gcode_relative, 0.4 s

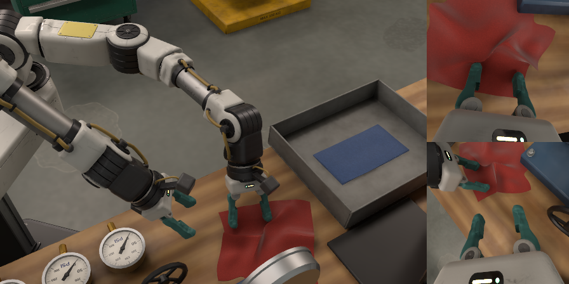R 548 -72 81, 59 17 -79, 28 -96 0, 50. L 653 -3 17, 24 -44 -86, -87 -48 0, 54. Camera 710 -485 757, -18 65 -73, 96 26 0

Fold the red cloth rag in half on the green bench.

T1 G91 G1 X0.0 Y0.0 Z0.0 A0.0 B0.0 C0.0 S50.1
T2 G91 G1 X-17.3 Y9.7 Z-0.1 A0.3 B-0.1 C-5.6 S57.0
